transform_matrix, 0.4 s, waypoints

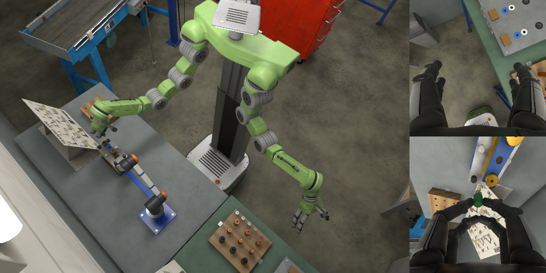R 633 -358 240, 12 -32 -94, 94 35 1, 12, tips 19 -13 146, 18 15 146, -18 7 144, -18 -4 144. L 269 719 261, 17 47 -87, 91 -42 -5, 126, tips 18 74 147, 18 -74 147, -18 -74 147, -18 74 147. Base. Camera 845 541 1505, -39 -32 -86, -68 73 4
right matrix: -0.323 0.938 0.124 0.633 0.882 0.346 -0.321 -0.358 -0.344 0.006 -0.939 0.240; gripper: 0.012; thumb: 0.019 -0.013 0.146; index: 0.018 0.015 0.146; middle: -0.018 0.007 0.144; ring: -0.018 -0.004 0.144
left matrix: 0.385 0.908 0.167 0.269 0.778 -0.416 0.471 0.719 0.497 -0.052 -0.866 0.261; gripper: 0.126; thumb: 0.018 0.074 0.147; index: 0.018 -0.074 0.147; middle: -0.018 -0.074 0.147; ring: -0.018 0.074 0.147
base: 0.000 0.000 0.000

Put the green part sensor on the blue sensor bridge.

right matrix: -0.315 0.941 0.120 0.657 0.884 0.337 -0.323 -0.295 -0.345 0.004 -0.939 0.236; gripper: 0.000; thumb: 0.019 0.002 0.140; index: 0.018 -0.009 0.135; middle: -0.018 -0.008 0.136; ring: -0.018 0.012 0.135
left matrix: 0.384 0.908 0.167 0.269 0.778 -0.416 0.470 0.720 0.497 -0.051 -0.866 0.260
